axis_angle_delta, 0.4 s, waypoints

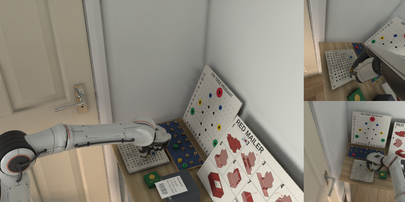R 599 -106 59, -2 12 -99, 98 20 0, 2, tips 22 49 177, 22 82 179, 9 62 97, -14 59 86, -30 57 78. Base. Camera -246 -789 1169, 63 48 -61, 60 -80 -2

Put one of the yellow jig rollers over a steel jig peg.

position: 0.1 0.0 -0.6; gripper: 0.0; thumb: 0.0 0.5 -0.1; index: 0.0 -0.4 -0.1; middle: 0.0 0.0 0.0; ring: 0.0 0.0 0.1; little: 0.0 0.0 0.1
